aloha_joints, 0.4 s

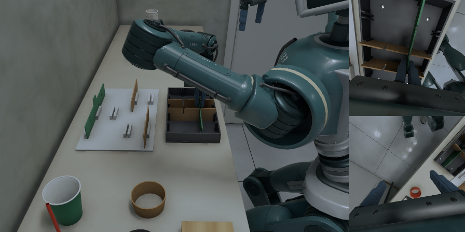R joints 146 48 -114 109 -51 97 -124, 359 -210 251, 0 0 -100, 0 100 0, 110. L joints 117 30 -113 121 -73 71 34, 352 86 52, 0 0 -100, -76 -65 0, 7. Torso joints 261. Base. Camera -107 754 573, 53 -62 -58, -76 -66 1
[2.050, 0.519, -1.976, 2.107, -1.276, 1.243, 0.588, 0.07, 2.542, 0.837, -1.992, 1.909, -0.882, 1.698, -2.163, 1.00, 0.261, 0.000, 0.000, 0.000]

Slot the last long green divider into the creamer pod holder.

[2.088, 0.520, -1.972, 2.101, -1.233, 1.254, 0.569, 0.22, 2.543, 0.837, -1.992, 1.909, -0.882, 1.698, -2.163, 1.00, 0.262, 0.000, 0.000, 0.000]
